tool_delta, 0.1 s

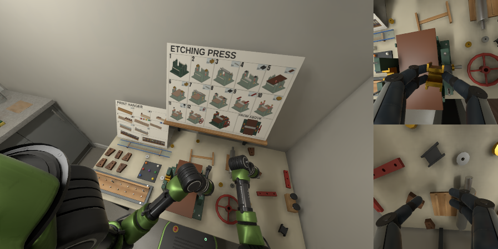R 356 835 297, 17 97 17, -95 12 28, 52, tips 0 -35 146, 12 34 147, -12 34 146. L 65 710 212, -3 94 34, 88 19 -43, 23, tips 0 20 144, 12 -21 146, -12 -20 146. Base. Camera 1776, 0 77 64, 100 0 0

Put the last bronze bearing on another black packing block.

R500500500500500500501t500501500i500500500m500500500 L500522499498491479485t500483493i500514495m500516495 B500500500
